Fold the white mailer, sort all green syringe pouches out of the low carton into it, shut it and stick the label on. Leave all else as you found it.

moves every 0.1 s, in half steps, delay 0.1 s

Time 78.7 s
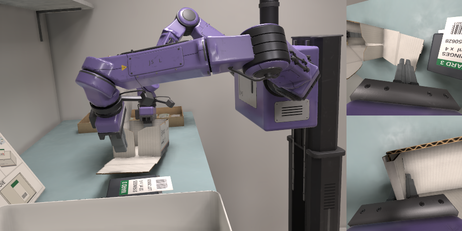C513 R469594560497598482493482402013e511486619 L461565454505585553494553416004e542509426

L493524456516500500500
R500516498 L496510486506500501500
hold
hold
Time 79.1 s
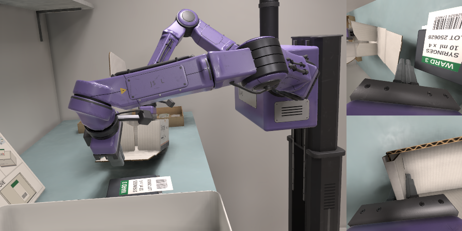C513 R469594560497597477492477403013e511487623 L461569446505578562494562422004e540515425

L496502500
hold
hold
L492502501
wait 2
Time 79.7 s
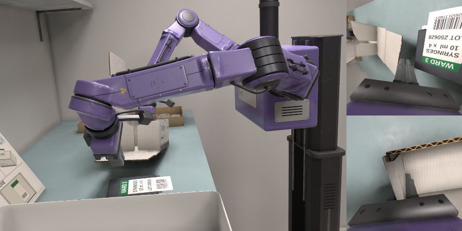C513 R469594560497597477492477403013e511487623 L461569446504579562494562422004e540515425

hold
hold
L499520510
L500536522
L502548534
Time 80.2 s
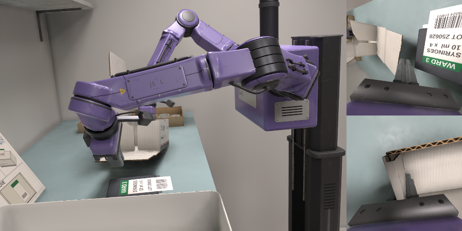C513 R469594560497597477492477403013e511487623 L460571447504579562494562422004e540515425

L500542540
R500516498508500495500 L498512540506500499500
R500518498516500496500 L500482540512500499500
R502518498524500495500 L499458544518500498500
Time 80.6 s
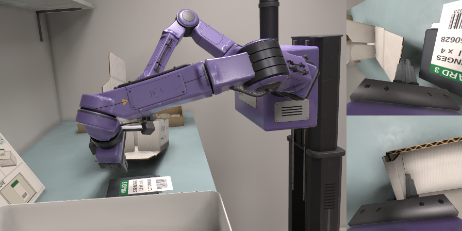C513 R469594560497598479492479403013e511487623 L461576454505578563494563423004e540517425

R502518498525500493500 L502456554520500498500
R500518498526500495500 L501460568518500498500e508500495
R500518498524500495500 L503468578514500498516
R500518498516500496500 L504482588
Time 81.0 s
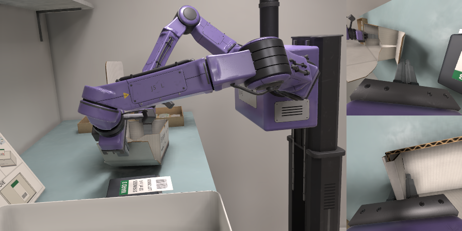C513 R469594560498600495492495400013e511484612 L462568464505570571495571430009e541516424

R500518500508500495500 L502494594504500500528
L503506602
L503514604500500500527
L503510602496500500500
